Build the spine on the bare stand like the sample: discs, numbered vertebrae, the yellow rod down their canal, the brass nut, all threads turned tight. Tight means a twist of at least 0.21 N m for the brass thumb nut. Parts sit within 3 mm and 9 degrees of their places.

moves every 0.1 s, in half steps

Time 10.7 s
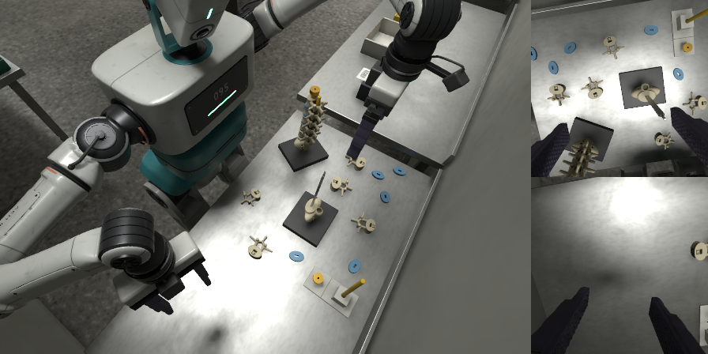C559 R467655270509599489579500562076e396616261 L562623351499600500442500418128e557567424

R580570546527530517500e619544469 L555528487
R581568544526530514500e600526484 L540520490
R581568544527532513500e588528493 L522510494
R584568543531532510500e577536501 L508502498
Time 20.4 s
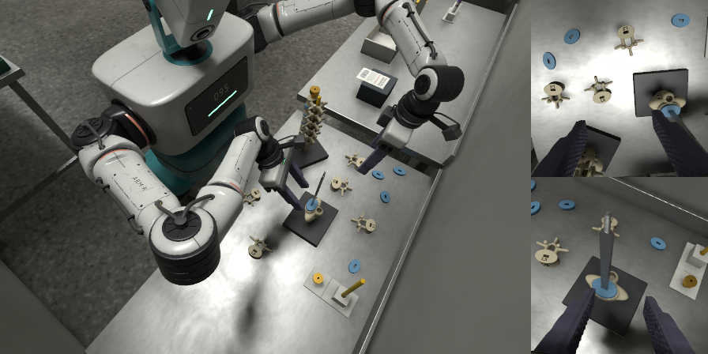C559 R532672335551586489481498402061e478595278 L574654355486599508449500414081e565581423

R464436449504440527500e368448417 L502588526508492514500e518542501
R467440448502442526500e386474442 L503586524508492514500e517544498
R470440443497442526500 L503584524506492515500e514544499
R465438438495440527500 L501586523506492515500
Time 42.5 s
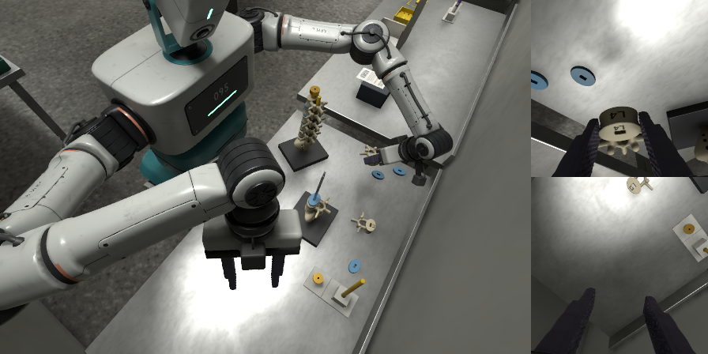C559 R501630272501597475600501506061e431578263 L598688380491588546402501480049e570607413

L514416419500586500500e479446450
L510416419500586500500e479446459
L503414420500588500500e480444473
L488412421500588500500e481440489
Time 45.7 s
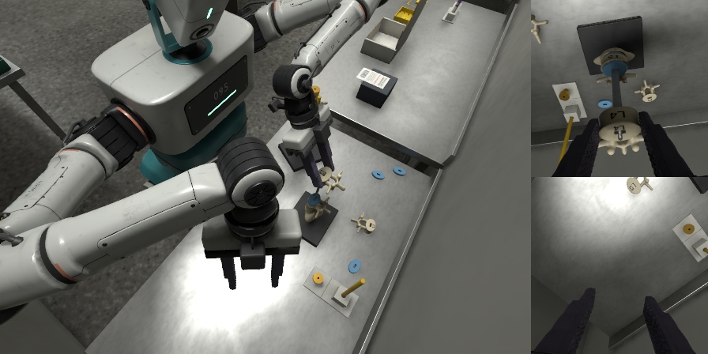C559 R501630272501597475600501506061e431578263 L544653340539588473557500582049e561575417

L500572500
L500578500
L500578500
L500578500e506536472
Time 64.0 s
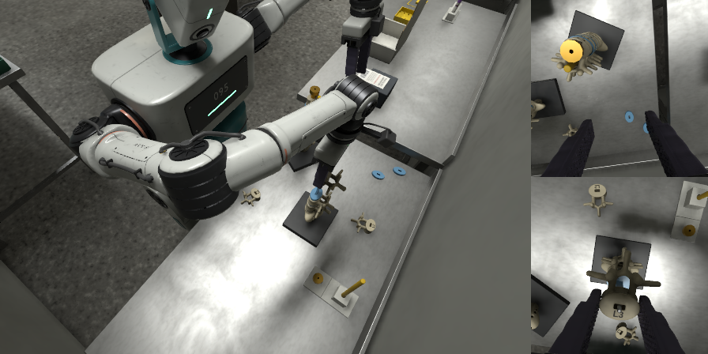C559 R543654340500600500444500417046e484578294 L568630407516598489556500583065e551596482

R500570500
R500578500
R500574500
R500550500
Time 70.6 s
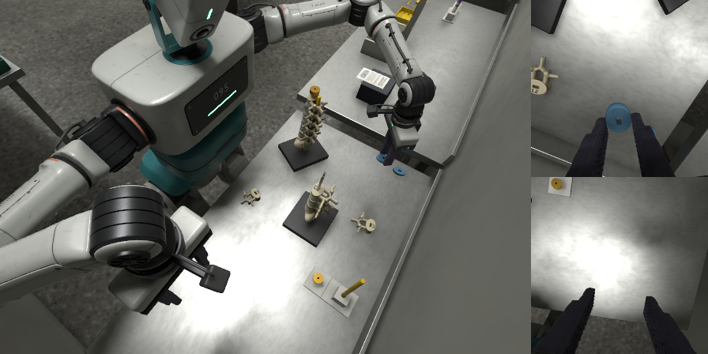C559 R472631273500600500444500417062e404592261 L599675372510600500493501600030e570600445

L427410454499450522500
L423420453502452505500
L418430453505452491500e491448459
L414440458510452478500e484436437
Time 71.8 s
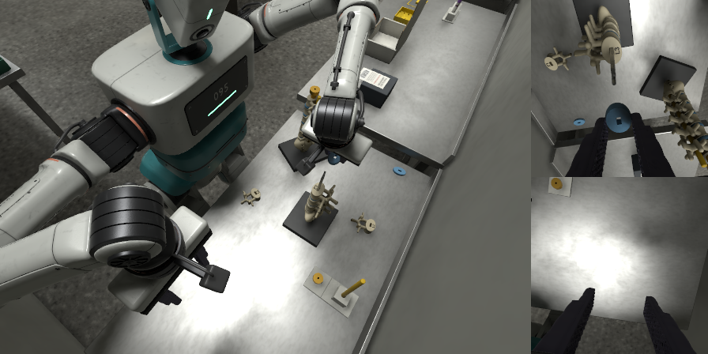C559 R472631273500600500444500417062e404592261 L550641350528588538419500558030e547567397

hold
hold
hold
L486504479
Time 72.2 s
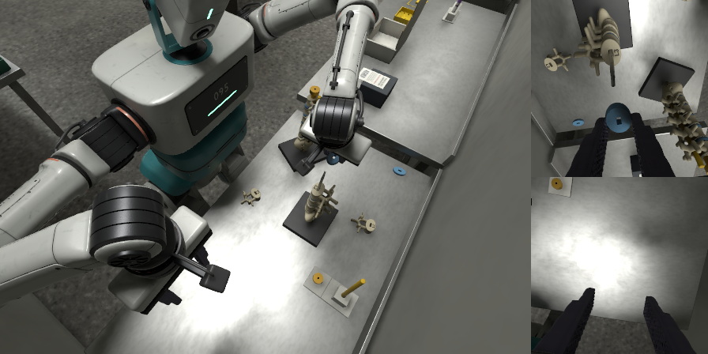C559 R472631273500600500444500417062e404592261 L549641349527588538418500557030e546566396

L472506460
L474506461
L482506474
L492508489
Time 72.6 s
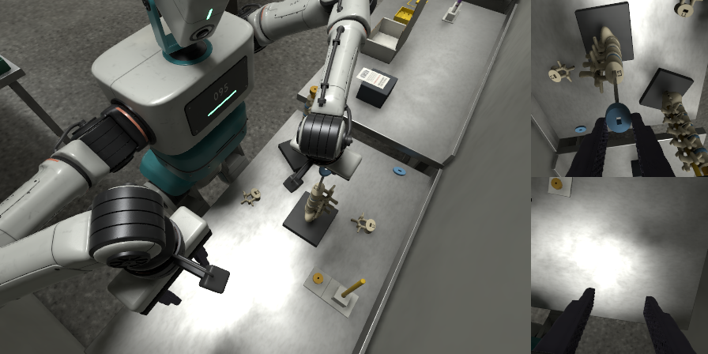C559 R472631273500600500444500417062e404592261 L544642342527588538418500558030e543569388

L497512496
L500516500
L502520501e500502496
L502526501
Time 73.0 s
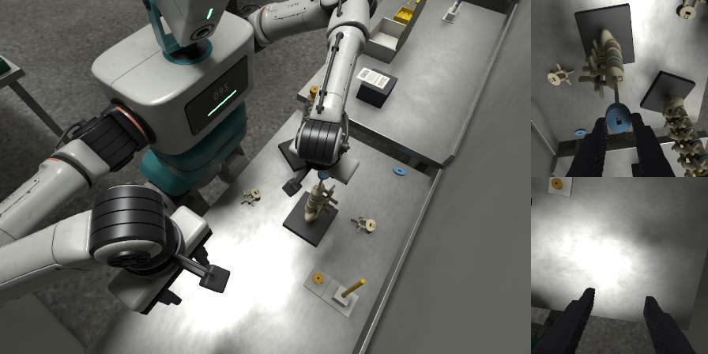C559 R472631273500600500444500417062e404592261 L544645342527588538418500557030e543570387

L500530500
L500532500
L500540500
L500564500
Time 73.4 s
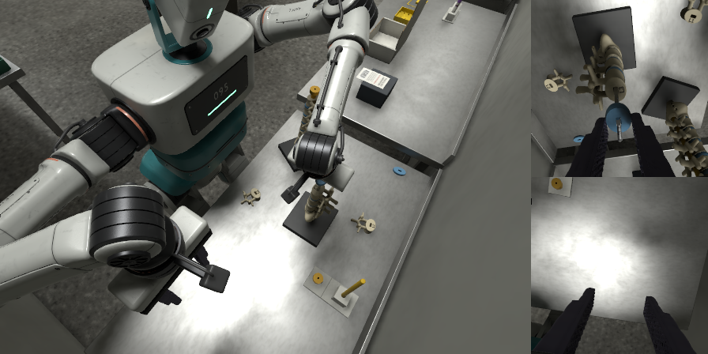C559 R472631273500600500444500417062e404592261 L544655342527588538418500557030e544573386

L500580500e506534481
L500562500e501524485
L500530500
L500508500
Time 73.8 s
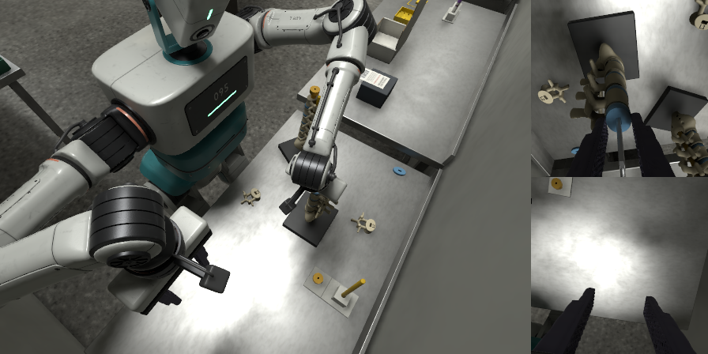C559 R472631273500600500444500417062e404593261 L544666342527588538418500557030e545579383

hold
hold
L500502500500500500510
hold
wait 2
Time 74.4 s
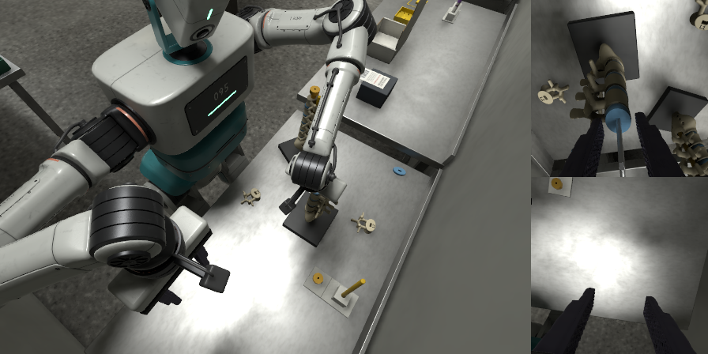C559 R472631273500600500444500417062e404593261 L544666342527588538418500558040e545579383

L499496497
L492476489
L485452478499498502500
L478428470499490502500
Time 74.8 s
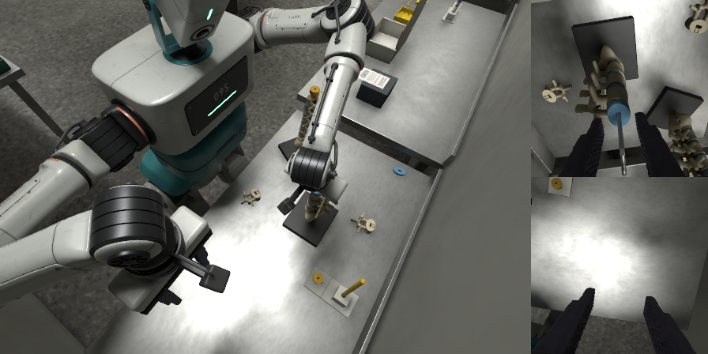C559 R472631273500600500444500417062e404592261 L542658339526589538417500556040e544577382

L472414464496478503532e466476486
L476410460491462504500e468476487
L494420460488452505500e480488491
L540466476485448506500e511508504
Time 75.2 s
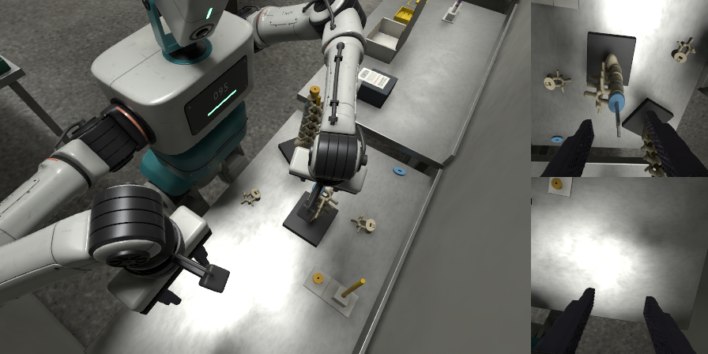C559 R472630273500600500444500417062e404592261 L538642331514592538406500534066e538573380

L583518493485446503500e541526520
L605546505486446501500e554534527
L604554509487448500500e553536529
L600558509485448499500e547536530
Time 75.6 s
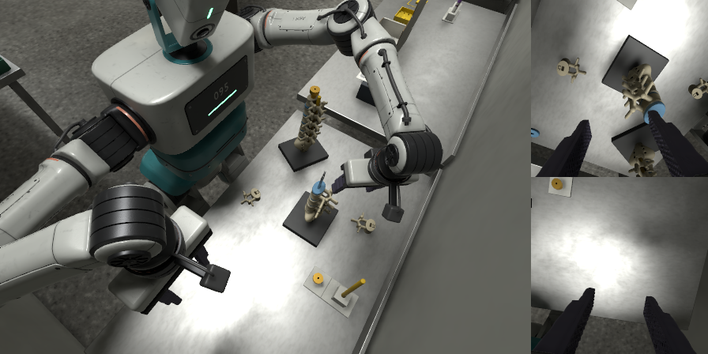C559 R472631273500600500444500417062e404592261 L561650331496596528401500488072e548580385

L596564507484448496500
L588574505485448494500
L579586502486448492500
L567596502487448491500e531544522
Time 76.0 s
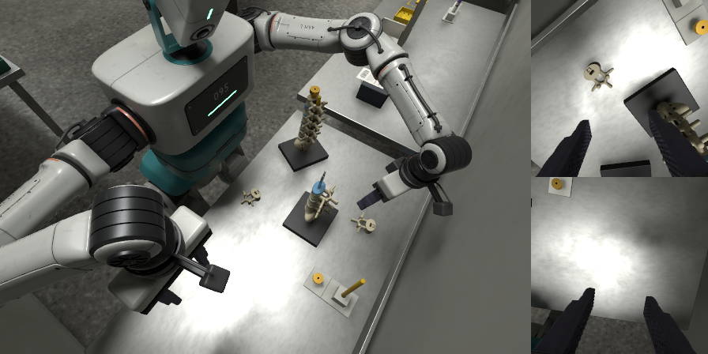C559 R472631273500600500444500417062e404593261 L578665332491598516411500453072e557590390

L556604501487448491500e530548521
L543608501490448490500e526556523
L535608499490448490500e521552520
L529596497491454488500
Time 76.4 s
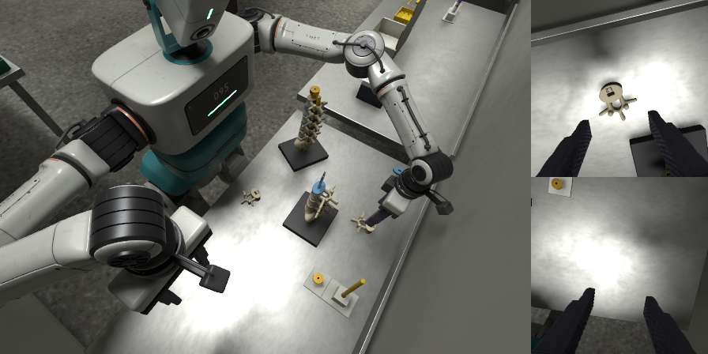C559 R472630273500600500444500417062e404592261 L589692332494600504441500419072e562602394

L525584500492462489500e512546511
L521566500495470493500
L516548500497476494500
L509524500
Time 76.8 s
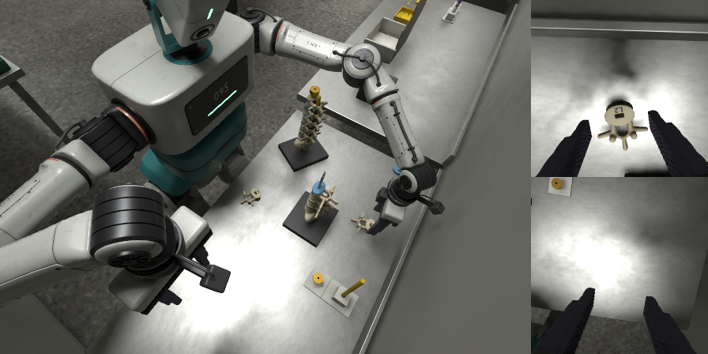C559 R472631273500600500444500417062e404592261 L593705332499600501459500409072e563611395

L500508500
L500500500498500499500
hold
hold
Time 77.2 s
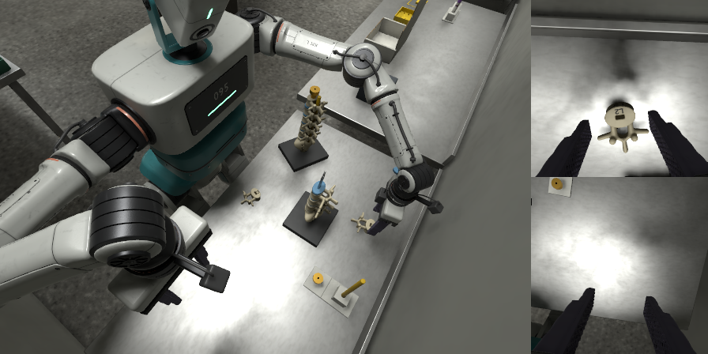C559 R472631273500600500444500417062e404592261 L593706332500600500460500409072e564611396

L500528500
L500554500
L500554500
L500536500500498500466
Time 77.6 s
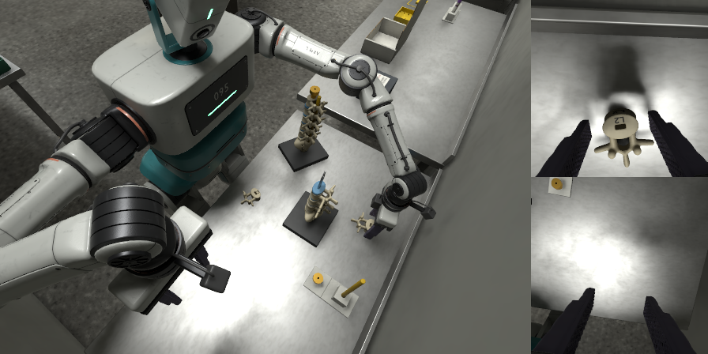C559 R472631273500600500444500417062e404592261 L593715332500600500460500409072e563617394

L500520500
L500508500
hold
hold
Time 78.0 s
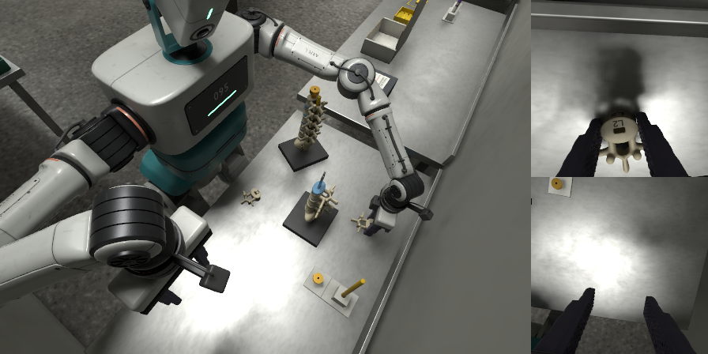C559 R472631273500600500444500417062e404592261 L593717332500600500460500408043e562619394

L500500500
hold
L500500500500500500493
L500500500500500500504
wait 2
L500472500500504500500
L501442503500512500500
L500418512499538497500e516438529
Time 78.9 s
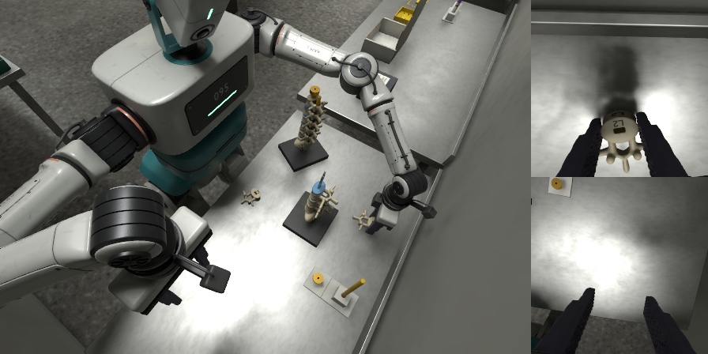C559 R472631273500600500444500417062e404592261 L593711332500600500456500410043e564615396

L499408522497564496500e520424547
L500402534494578494500
L494404545490584493500
L481408551486584492500
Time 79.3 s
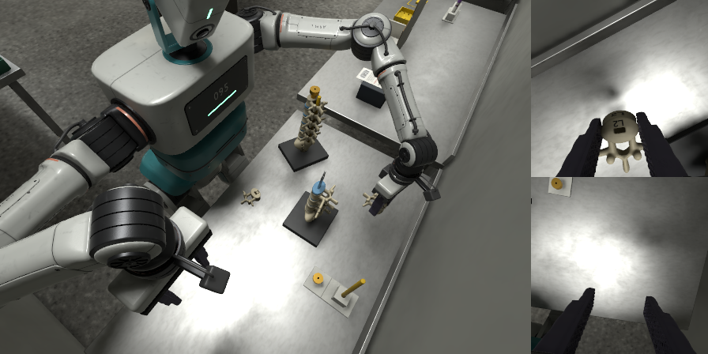C559 R472631273500600500444500417062e404592261 L593690339504600493415500448043e569599412

L467416557483584493500e508456623
L454426559483584498500e499472623
L443432562484584500500e494490615
L434436567487586502500e489500599
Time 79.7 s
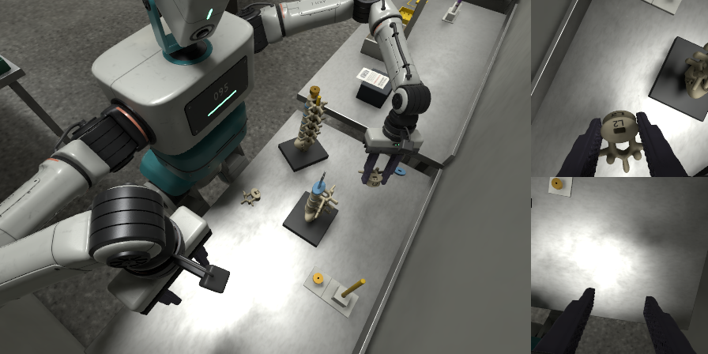C559 R472630273500600500444500417062e404592261 L583672352499598478400501510043e569592439

L430438571494586503500e486502581
L430440574501586503500e485500560
L431440572504588500500e485490540
L426438560509586496500
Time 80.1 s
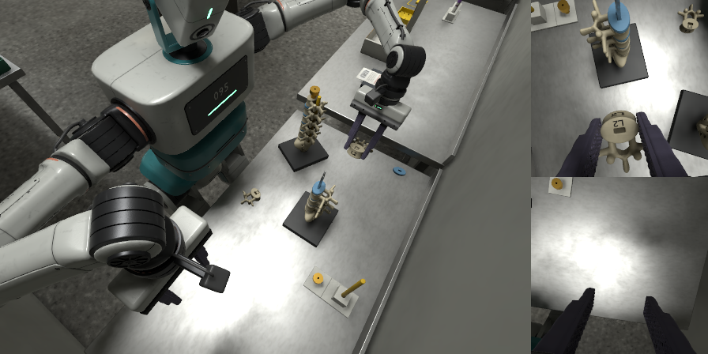C559 R472631273500600500444500417062e404592261 L568659368485597482428501569043e566591454

L421436541510586490500
L422440505510586485500
L426448469510584482500e503450420
L436458438505582482500e500448400
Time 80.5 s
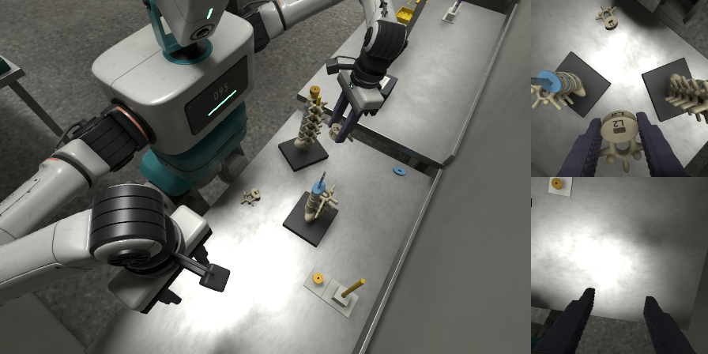C559 R472630273500600500444500417062e404592261 L552646371490599498485500599043e565583446

L445466422501582485500e496460395
L452472421499574490500e493474405
R500500500 L459478430497564494500e490484422
L467484443495552497500e490492442
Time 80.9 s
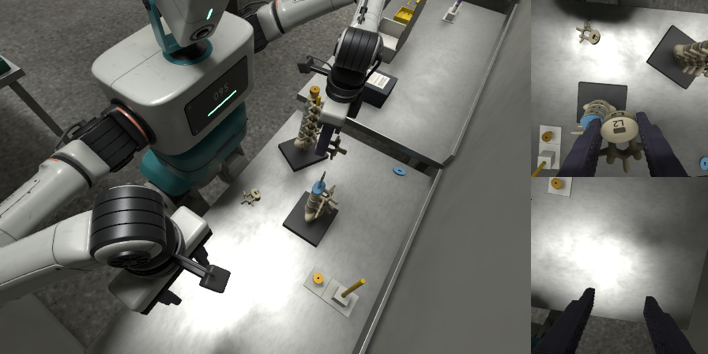C559 R472631273500600500444500417062e404592261 L540639354499600502541499591043e563576425

L475488459496538498500
L486492479498520499500
L497498494
hold
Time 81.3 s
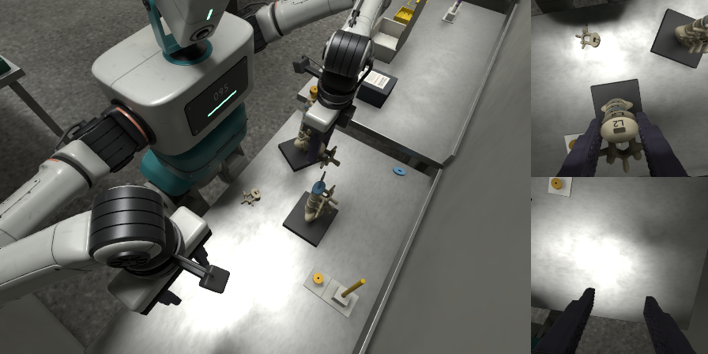C559 R472631273500600500444500417062e404593261 L537637348500600500557500582043e562576419

hold
L516508479500498500500
L532514458500496500500
L531520460
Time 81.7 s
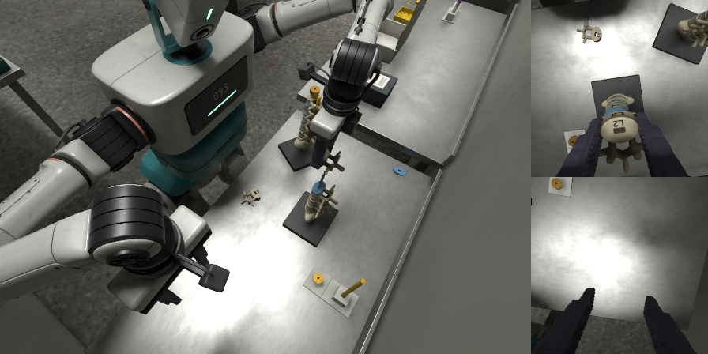C559 R472631273500600500444500417062e404593261 L540639344500600500556500583043e562578415

L519520474
L508514489
L502512496
L500516500e502500501
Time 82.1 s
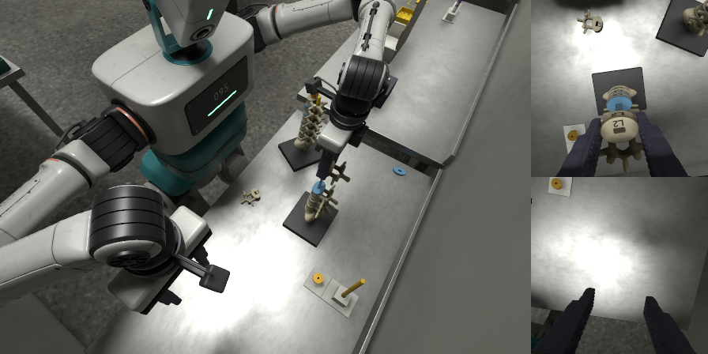C559 R472631273500600500444500417062e404593261 L543643340500600500556500583043e563580413

L500522500e502502501
L500524500
L500528500
L500532500
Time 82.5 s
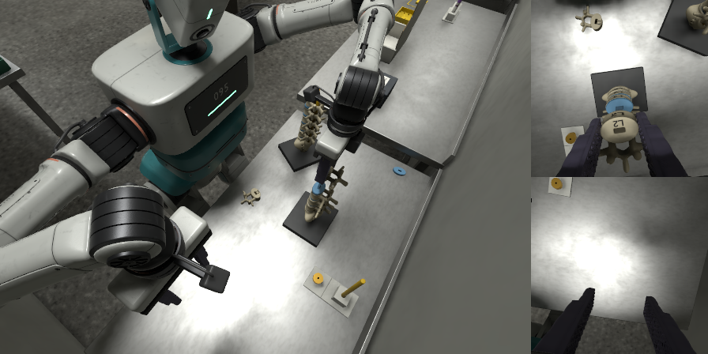C559 R472631273500600500444500417062e404593261 L543648340500600500556500583043e563581413

L499540502
L500554500
L500566500e509524496
L500550500
